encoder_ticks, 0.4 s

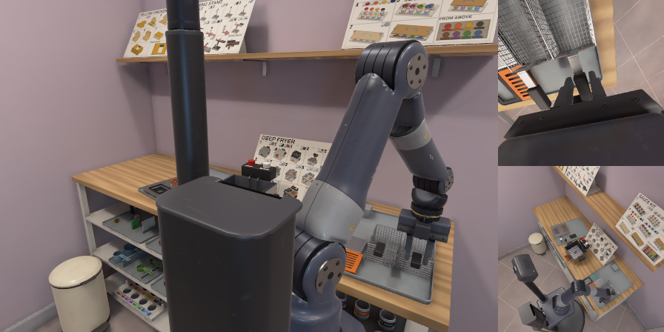R joints 23 33 99 0 48 -25, 430 -158 91, 0 0 -100, 4 -100 0, 32. Torso joints 505. Base. Camera -371 -178 563, 78 55 -31, 58 -82 0
2310,2422,3176,2045,2595,1763,32,505,0,0,2048

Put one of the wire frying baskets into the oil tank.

2310,2421,3176,2045,2596,1763,0,505,0,0,2048
